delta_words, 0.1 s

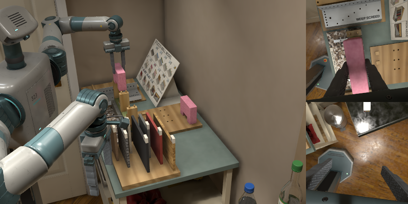R -184 766 869, 0 100 0, -19 0 -98, 128. L -214 855 1801, 0 100 0, 95 0 31, 41. Base. Camera 1146, -2 51 86, 100 4 0

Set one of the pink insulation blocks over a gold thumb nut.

R right 0 L right 1 down 37 tipaway 0 close 6 B500500500
